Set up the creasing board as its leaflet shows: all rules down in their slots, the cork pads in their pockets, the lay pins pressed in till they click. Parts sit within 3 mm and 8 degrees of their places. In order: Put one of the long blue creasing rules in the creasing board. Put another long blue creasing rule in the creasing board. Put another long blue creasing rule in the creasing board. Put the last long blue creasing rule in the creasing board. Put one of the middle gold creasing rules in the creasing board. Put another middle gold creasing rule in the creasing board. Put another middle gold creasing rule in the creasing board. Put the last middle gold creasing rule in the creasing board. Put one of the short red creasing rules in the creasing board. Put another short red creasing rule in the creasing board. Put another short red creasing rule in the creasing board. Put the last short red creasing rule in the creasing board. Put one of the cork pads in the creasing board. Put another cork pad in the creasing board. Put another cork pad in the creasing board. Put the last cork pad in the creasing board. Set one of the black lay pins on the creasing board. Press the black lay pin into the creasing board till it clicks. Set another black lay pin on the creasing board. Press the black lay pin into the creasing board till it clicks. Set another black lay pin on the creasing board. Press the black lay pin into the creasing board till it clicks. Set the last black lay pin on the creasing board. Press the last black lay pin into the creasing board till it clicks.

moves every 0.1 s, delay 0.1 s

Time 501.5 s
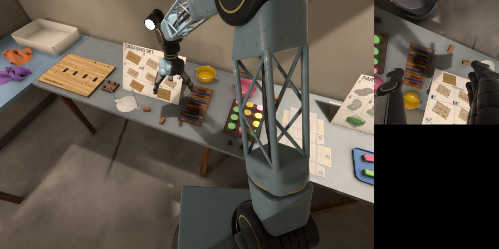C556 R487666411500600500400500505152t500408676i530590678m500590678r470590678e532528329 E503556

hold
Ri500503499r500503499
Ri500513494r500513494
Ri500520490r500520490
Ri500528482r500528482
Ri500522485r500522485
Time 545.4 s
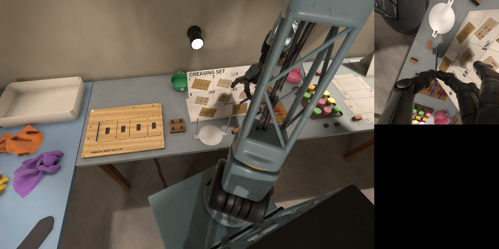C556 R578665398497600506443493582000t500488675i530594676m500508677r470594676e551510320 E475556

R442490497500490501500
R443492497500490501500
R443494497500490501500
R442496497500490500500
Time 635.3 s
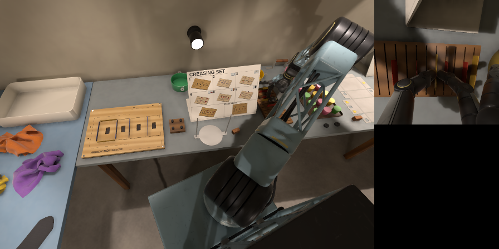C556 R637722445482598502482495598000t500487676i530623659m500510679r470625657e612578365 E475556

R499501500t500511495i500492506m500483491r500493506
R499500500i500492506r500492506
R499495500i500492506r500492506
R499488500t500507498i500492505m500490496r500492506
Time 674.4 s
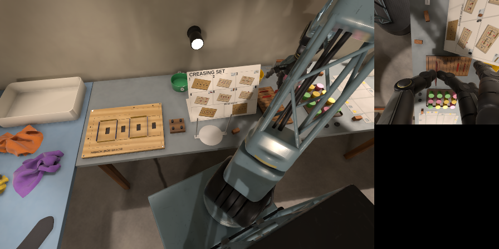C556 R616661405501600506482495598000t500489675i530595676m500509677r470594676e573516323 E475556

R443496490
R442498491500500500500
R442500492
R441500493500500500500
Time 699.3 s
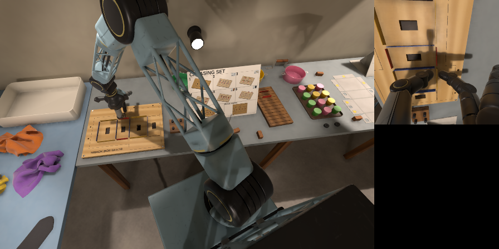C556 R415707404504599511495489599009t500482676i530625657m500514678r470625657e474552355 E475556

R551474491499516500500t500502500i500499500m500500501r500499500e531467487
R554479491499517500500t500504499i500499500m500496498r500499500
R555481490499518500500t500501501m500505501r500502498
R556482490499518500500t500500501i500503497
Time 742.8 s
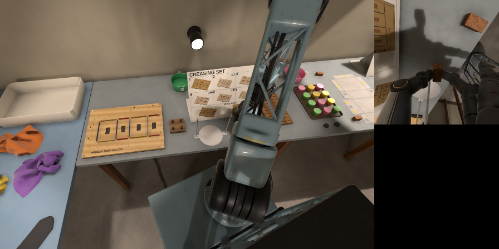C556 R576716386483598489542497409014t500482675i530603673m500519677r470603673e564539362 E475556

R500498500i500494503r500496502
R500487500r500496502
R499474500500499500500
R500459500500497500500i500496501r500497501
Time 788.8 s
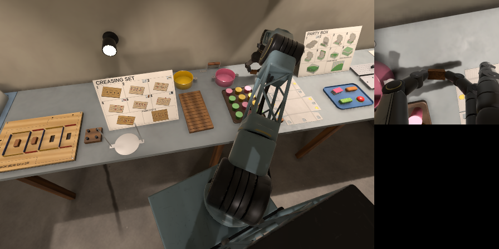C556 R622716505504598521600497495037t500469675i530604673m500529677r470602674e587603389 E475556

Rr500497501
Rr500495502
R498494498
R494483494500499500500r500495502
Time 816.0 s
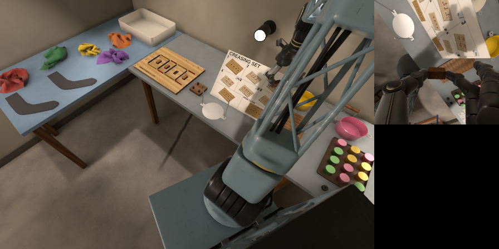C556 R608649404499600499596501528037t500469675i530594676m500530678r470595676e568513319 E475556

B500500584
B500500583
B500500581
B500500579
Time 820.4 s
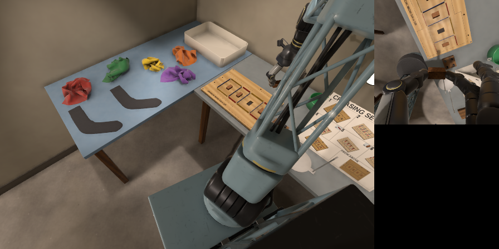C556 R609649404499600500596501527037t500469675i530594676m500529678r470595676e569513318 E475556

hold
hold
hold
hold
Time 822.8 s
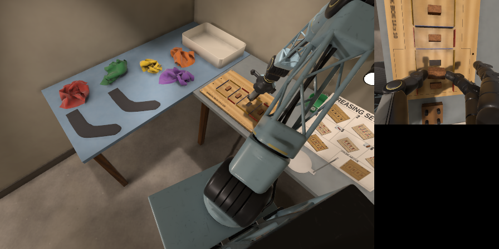C556 R605706431496597525578488561037t500469676i530594676m500529677r470595676e597544349 E475556

R500516504
R499511501
R501505500
R500503499
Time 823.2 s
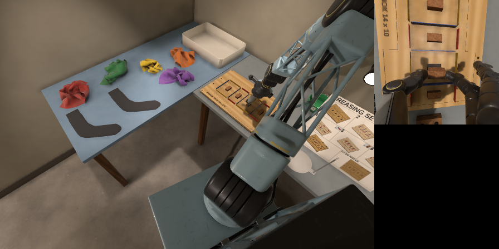C556 R605714433495596527577487562037t500469676i530594676m500529677r470595676e600550353 E475556

hold
hold
hold
R498505501
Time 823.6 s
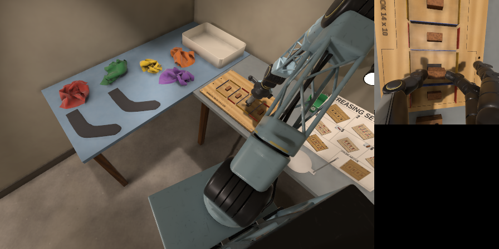C556 R605715433495596527577486562037t500469676i530594676m500529677r470595676e600550353 E475556

R496511503
R496512502
R499508501
R500505499
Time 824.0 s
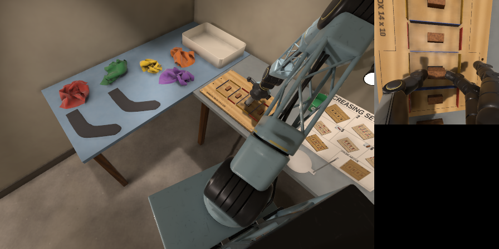C556 R604719434495596527577487562037t500469676i530594676m500529677r470595676e600553355 E475556

R499505500
R499505499
R499504497499499500500
R499504499494499498500
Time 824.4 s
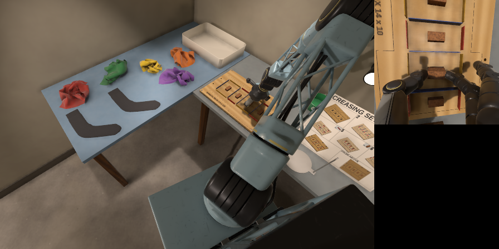C556 R604721434495596527577486562037t500469676i530594676m500529677r470595676e600554357 E475556

R498504503488499496500
R497504505485499495500
R498503505485500495500
R499503503491500497500
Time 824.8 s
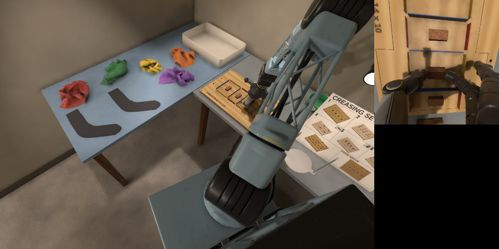C556 R604722434499599514576492565037t500469675i530594676m500529677r470595676e592555364 E475556

R499502501496500498500
hold
hold
Rt500517495m500471489
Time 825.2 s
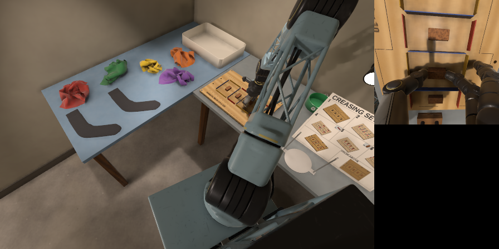C556 R603722435501600506576495565037t500469676i530594676m500529677r470595676e586557369 E475556

Rt500506499m500490498
Rt500499500m500500501
Rm500501500
Rt500498500
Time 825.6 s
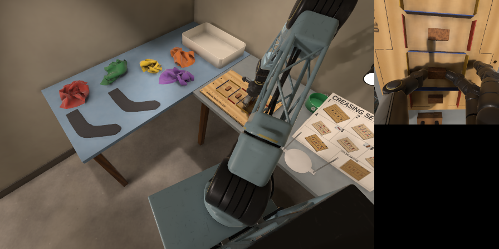C556 R603722435501600506576495565039t500469676i530594676m500531678r470595676e586557369 E475556

Rm500499499
Rt500495500i500504498m500501499r500504498
Rt500491500i500512494m500505499r500512494
Rt500490501i500516491m500506500r500519489
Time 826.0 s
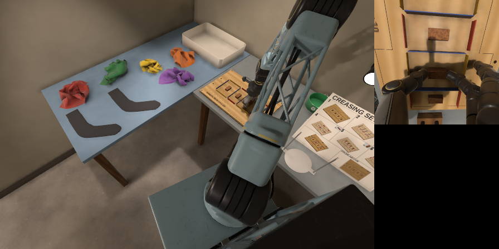C556 R603722435502600506576495565042t500468675i530594676m500533678r470595676e586557369 E475556

Rt500490501i500521488m500504500r500519488
Rt500491501r500516489
Ri500511493r500512491
R499500500t500494501i500508494r500508493
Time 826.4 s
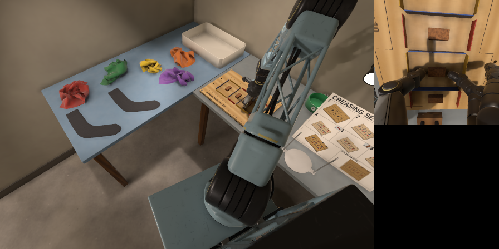C556 R603722435502600506576495565054t500460675i530616664m500538678r470616664e586557369 E475556

R499495500r500505496e502496496
R500487499t500499500i500504496m500499500r500503497
R503479497t500506500m500495500
R507474493500498500500t500511500m500492501
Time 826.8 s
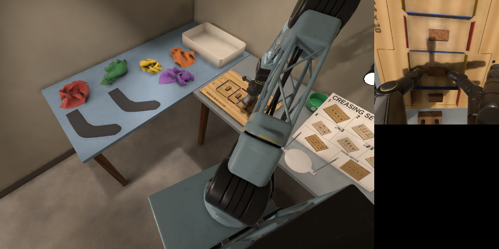C556 R603720435502600506575495565059t500455676i530622659m500538678r470625657e586555367 E475556

R513471486500492500500t500512500i500503497m500489500r500502498
R520470480499486500500t500512500m500489500
R525476475499483500500t500512500m500494500
R527484474499482500500t500506500m500495500
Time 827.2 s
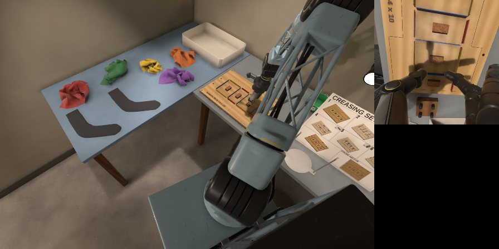C556 R608709430501600506568495573038t500467676i530621660m500528678r470620661e589547358 E475556

R528492473499482500500t500506500m500497500
R527496472499482500500t500503499m500495499
R527499472499482500500t500508498i500501499m500489497r500501499e526499475
R527500472499483499500t500501500i500504496m500499500r500504496e525500475
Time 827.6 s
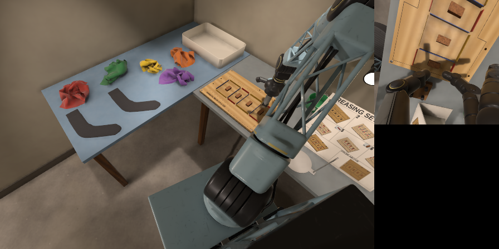C556 R619704419500600505547495588025t500474676i530621660m500522678r470621660e598544347 E475556

R528502471499483499500t500505499i500502498m500494499r500502498e524502476
R528505471499482499500t500499501i500505496m500505502r500505496
R528512472499483500500i500503497
R525518475499485500500i500505496
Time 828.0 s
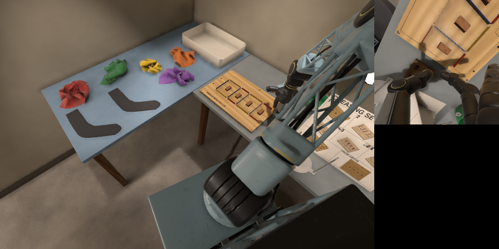C556 R631705407500600504523496597016t500478675i530620661m500517677r470620661e608544337 E475556

R518521481499491500500i500505496m500502500r500504496
R510519489500496499500t500499500
R503514496i500503497
R501508499r500504496
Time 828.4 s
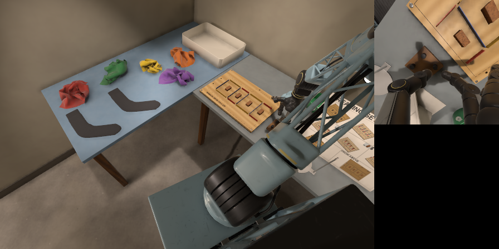C556 R638713399500600504508497600021t500477676i530624658m500521678r470622659e616549334 E475556

R500504500
R500502500500500500500
hold
hold
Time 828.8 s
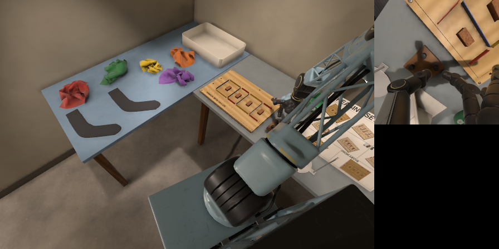C556 R639715399500600504508496600022t500476676i530624657m500521678r470622660e617550335 E475556

hold
hold
hold
R499500500
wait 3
R499508500
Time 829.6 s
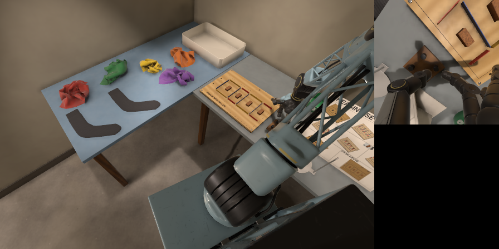C556 R639715399500600504508496600022t500476676i530624657m500521678r470622660e617550335 E475556

R498515501
R498519501
R499515500
R500509499
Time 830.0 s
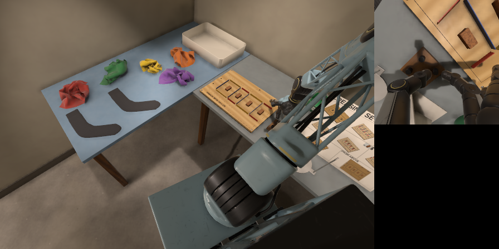C556 R638720399500600503508497600022t500476676i530625657m500521678r470622660e617553338 E475556

hold
Rt500501500m500499500r500503497
Rt500504500m500495500
hold
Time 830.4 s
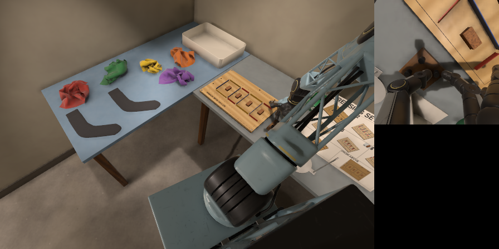C556 R638722399500600503508497600021t500477675i530625657m500521678r470621660e618554339 E475556

Rm500495500
Rt500504500m500495500
Rm500495500
Rt500504500m500499500
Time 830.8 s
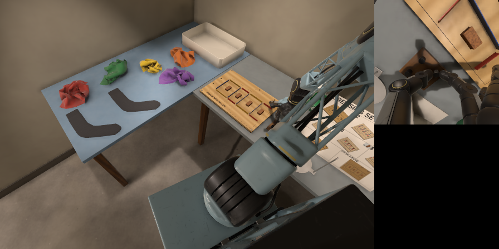C556 R638722399500600503508497600012t500480675i530625657m500516678r470621660e618554339 E475556

Rt500501500m500497499
Rt500504499i500496503m500492497r500502498
Rt500506497i500493506m500486494r500497502
R499501501t500508497i500493506m500486494r500494505
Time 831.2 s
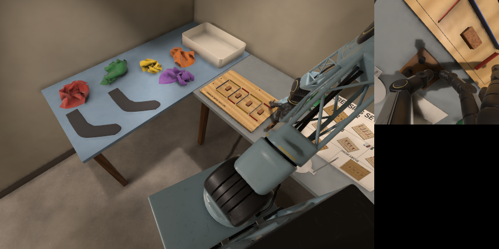C556 R638722399500600503508497600010t500481676i530622659m500514678r470620661e618554339 E475556

R499495501t500509497i500492506m500486494r500493505
R500488501i500492506m500487495r500495504
R500480500i500492506r500496503
R500478499i500492505r500494504
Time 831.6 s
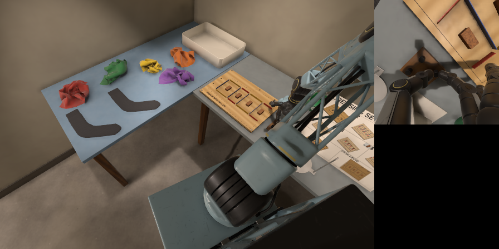C556 R638719399500600503508497600009t500481675i530613666m500514678r470612668e617553338 E475556

R500484499i500492505r500497502
Ri500492505
Ri500492505r500498501
Ri500492504
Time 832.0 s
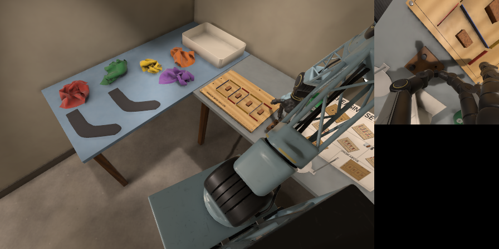C556 R638714399500600504508496600009t500481675i530604672m500514678r470608670e615549335 E475556

R500498501
R501489506r500497502e501497496
R503480514500501500500i500497501r500497502
R506477528500504500500
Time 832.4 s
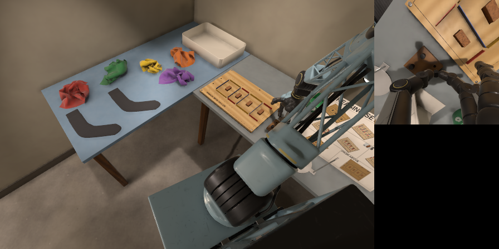C556 R638711401500600504508496600009t500481675i530597675m500514678r470605672e616549334 E475556

R509480541499508500500r500499500
R511488550499512500500
R513494553499513500500
R512501554500513500500r500497501
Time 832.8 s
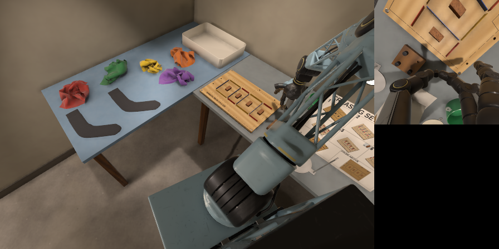C556 R642704418500600502521498598009t500481675i530595676m500514678r470602673e613550339 E475556

R512506554500513499500e499532533
R511515549500512499500r500495502
R509522540500510499500r500495502
R506525527501506499500
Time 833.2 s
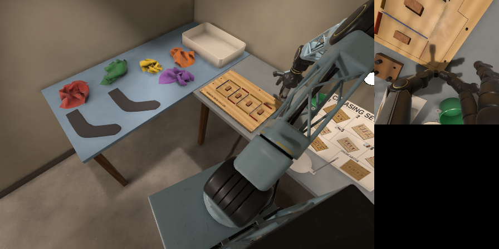C556 R647708439501600501538499593009t500481675i530595676m500514678r470598675e613563353 E475556

R504522515
R502515506
R501510501
R500506500
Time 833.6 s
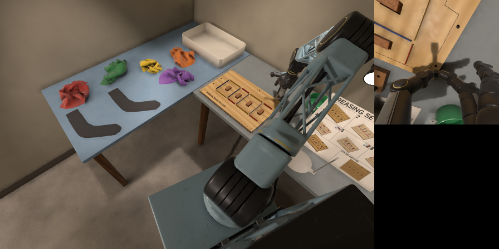C556 R648716445501600501541498591009t500481675i530595676m500514678r470596676e613573360 E475556

R500504499
hold
R500501499
hold
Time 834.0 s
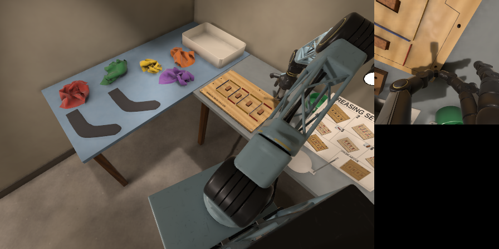C556 R648718444502600502541498591009t500481675i530595676m500514678r470596676e613574361 E475556

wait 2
R496503501t500512495m500481491
R494506502500501501500t500513495m500479491
R495507502
R499505501
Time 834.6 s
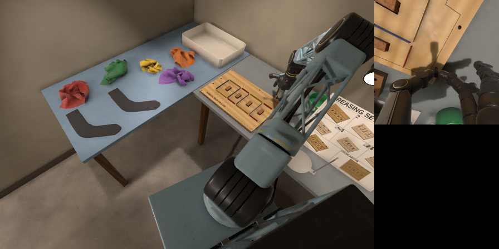C556 R647719445501600502541498591008t500482675i530595676m500514678r470596676e613575361 E475556

R501503500
R501503499r500499501
R502503499
R501504499
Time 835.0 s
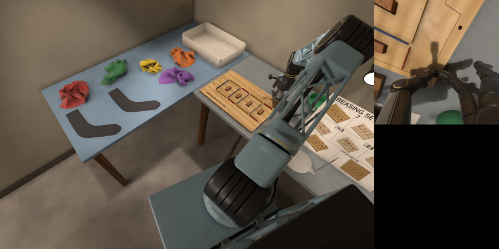C556 R647721445501600502542498591008t500482675i530595676m500513678r470595676e614576362 E475556

R500506499
R500508500
R500507499
hold
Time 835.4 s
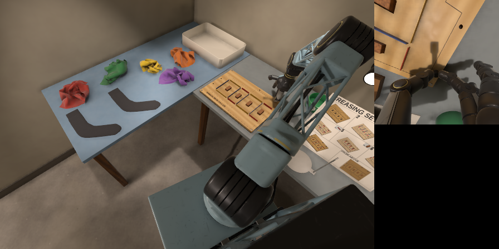C556 R647722445501600502542498591008t500482675i530595676m500513678r470595677e614577362 E475556

hold
R499507499t500515494m500475488r500500499
R499510499t500520491m500468483
R500511499t500521491m500467482
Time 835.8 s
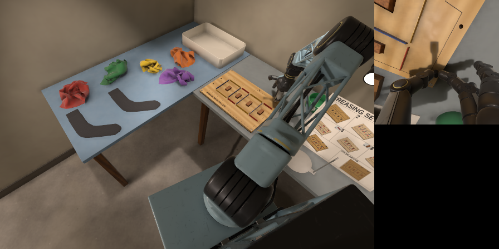C556 R647722445501600502542498591008t500482675i530595676m500514678r470594677e614577362 E475556

R500511499m500466482
Rt500521491m500466481
Rt500516493m500474487
R500506499t500505498m500490496
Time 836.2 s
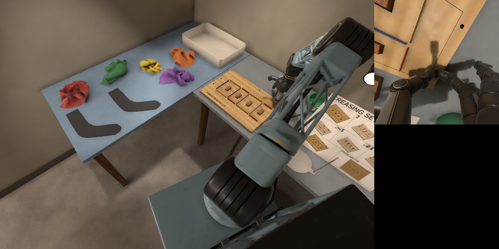C556 R647723445501600502542498591007t500483674i530595676m500513677r470595676e614578363 E475556

R500503499t500499500m500500501
Rm500501500
R500501499t500499500
R500496499t500499500
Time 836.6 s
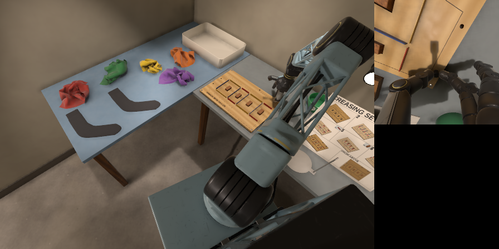C556 R647723445501600502542498591011t500481674i530595676m500515678r470595676e614578363 E475556

R500490500t500496500i500502499m500502499r500502499
R501485502t500495500m500503499
R502484505t500496500i500504498m500504500r500503499
R505490511t500498501i500514492m500504501r500515492
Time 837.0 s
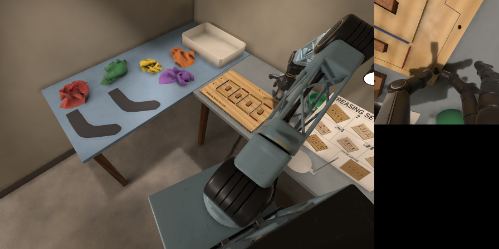C556 R648719445501600502542498591017t500478675i530596675m500518677r470596675e613576362 E475556

R506497514i500520488m500503501r500520489
R504503510499500500500i500520488r500516490
R502506505i500516489r500514490
R501507501i500509493r500510492
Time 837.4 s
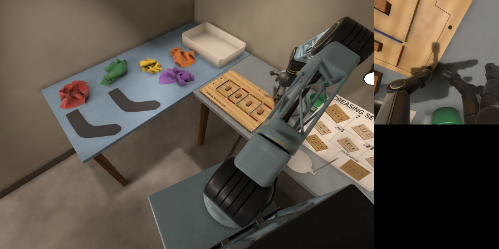C556 R649718450501600501542499591021t500477675i530618663m500521678r470614665e613578363 E475556

R500508500r500509493
R500508500i500502498
R501510500t500499501i500503497
hold
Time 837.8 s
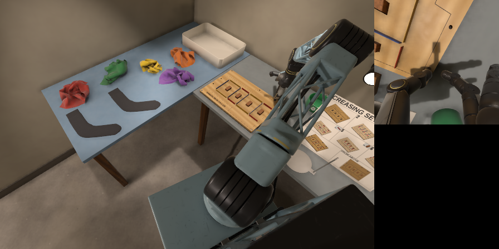C556 R650719450501600501542499591021t500477675i530622660m500521678r470624657e613580365 E475556

Ri500504496
hold
Ri500503497
hold
R500505500t500500502e504500497
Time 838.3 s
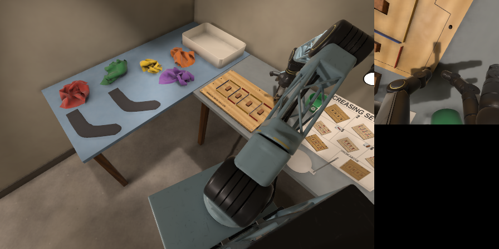C556 R650719450500600500542500591022t500476675i530621660m500521678r470624657e613581365 E475556

R500501500i500503497
R501495500
R500489499i500503497
R498481495i500503497
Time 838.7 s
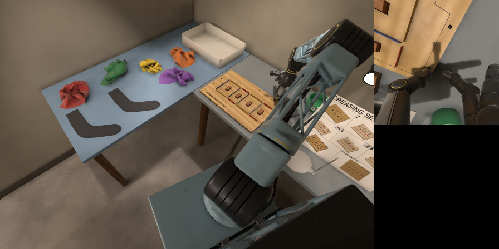C556 R650718450501600500542499591022t500476677i530620661m500521678r470624657e614580363 E475556

R496475490t500500499
R492474479i500503497
R489474469500501500500i500503497
R485480459500502500500i500503497
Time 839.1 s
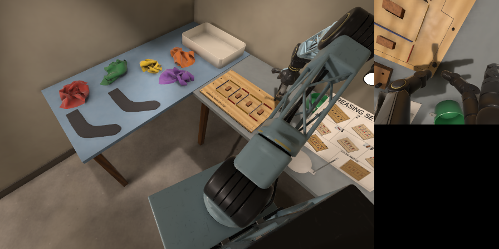C556 R647709444501600501542498591022t500476676i530618662m500521678r470624657e612570359 E475556

R483488454500502500500i500507494
R482496451500502501500
R483499450500503501500i500507494
R483500450e495474475
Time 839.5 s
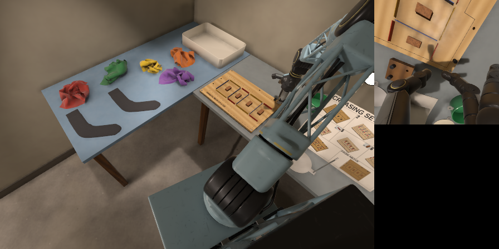C556 R641704425502600503545497589022t500476676i530623659m500521678r470624657e609554349 E475556

R481500450500502500500e494476477
R482503451500502500500
R483506452500502500500
R485513457499502501500
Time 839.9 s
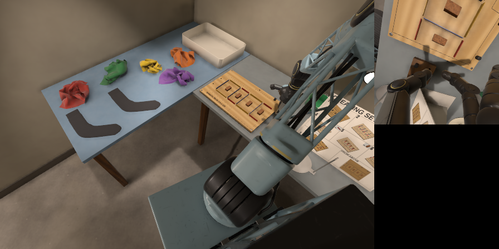C556 R634705405502600504547496588022t500476676i530625657m500521678r470624657e606543340 E475556

R487518464499502501500
R491520476
R494519487
R498514494
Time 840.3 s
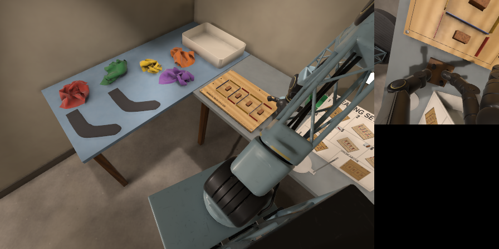C556 R629712392502600503549496587022t500476676i530625657m500521678r470624657e605541337 E475556

R500509498
R500504500
hold
hold
